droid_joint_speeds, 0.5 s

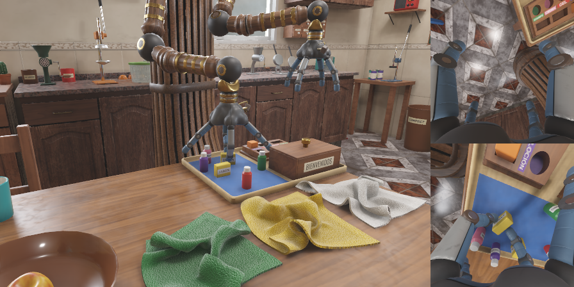R joints 95 16 -97 88 16 -86 43, 523 -368 44, 0 0 -100, 75 -67 0, 31, tips 0 -25 179, 146 0 157, 0 26 179, -146 0 157. L joints -77 43 92 104 -43 -98 66, 580 92 242, 0 0 -100, 0 -100 0, 195, tips 0 110 179, 110 0 179, 0 -110 179, -110 0 179. Torso joints 607. Base. Camera 1151 -1104 389, -65 70 -30, 73 68 0

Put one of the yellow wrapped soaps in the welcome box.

[0.00, 0.00, 0.00, 0.00, 0.00, 0.00, 0.00, 0.98, 0.000, 0.012, -0.004, -0.004, 0.000, 0.003, 0.000, -0.012, -0.003, 0.002, 0.000, 0.002, 0.00, 0.00, 0.00, 0.00, 0.00, 0.00, 0.00, 0.00, 0.000, 0.000, 0.000, 0.000, 0.000, 0.000, 0.000, 0.000, 0.000, 0.000, 0.000, 0.000, 0.000, 0.000, 0.000, 0.000]
